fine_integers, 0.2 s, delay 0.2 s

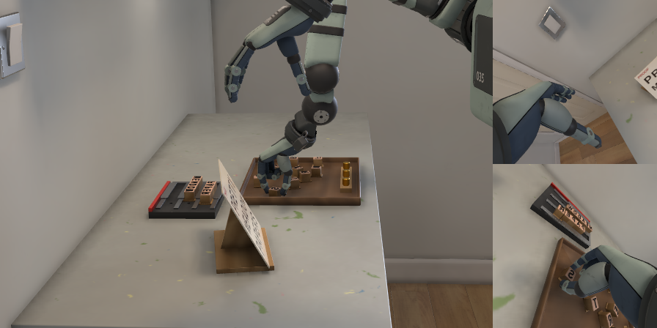R 458 -291 25, 0 0 -100, 82 -57 0, 13, tips 13 21 104, 13 57 105, 5 36 62, -8 34 55. L 521 213 328, 0 0 -100, -100 0 0, 81, tips 13 10 103, 18 -89 104, 3 -89 105, -11 -90 102. Base. Camera 642 1304 540, -8 -96 -28, -100 9 -4
45816,-29134,2480,-27848,-14510,1,1290,1301,2118,10445,1294,5693,10535,504,3643,6196,-818,3370,5524,52056,21336,32838,22205,-22204,-19,8060,1262,1028,10332,1775,-8899,10427,337,-8948,10526,-1056,-9014,10208,0,0,0

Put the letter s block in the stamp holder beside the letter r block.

45826,-29173,2427,-27849,-14521,-2,689,1249,2334,10352,1254,5236,10553,475,3680,6244,-817,3396,5481,52063,21331,32844,22203,-22200,-24,8060,1260,1027,10332,1776,-8899,10427,337,-8948,10526,-1057,-9014,10208,1,6,2
